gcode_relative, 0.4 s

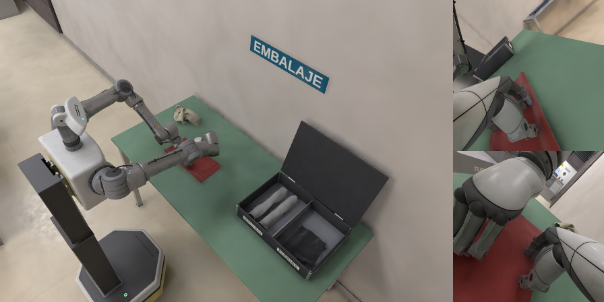R 713 4 21, 3 1 -100, -3 100 1, 41, tips 14 22 134, 25 79 136, 7 79 136, -11 80 132. L 597 2 21, 7 0 -100, -2 100 0, 41, tips 14 -22 134, 25 -79 135, 7 -79 135, -12 -80 131. Base. Camera -152 -1105 1603, 47 47 -75, 72 -69 2

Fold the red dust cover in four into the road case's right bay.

T1 G91 G1 X0.6 Y-0.6 Z-1.9 A0.0 B0.0 C0.0 S41.1
T2 G91 G1 X-0.3 Y-0.1 Z-1.0 A0.0 B0.0 C0.0 S41.2
